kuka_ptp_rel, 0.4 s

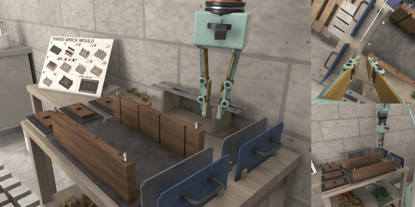R joints 21 37 100 3 45 138, 753 -258 181, -2 4 -100, -33 94 5, 24. Torso joints 159. Base. Camera 164 -610 448, 68 65 -35, 69 -73 -2

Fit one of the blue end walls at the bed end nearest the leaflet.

PTP_REL {A1 2.97, A2 6.32, A3 -12.47, A4 0.52, A5 6.49, A6 9.09}
GRIP(21.5)
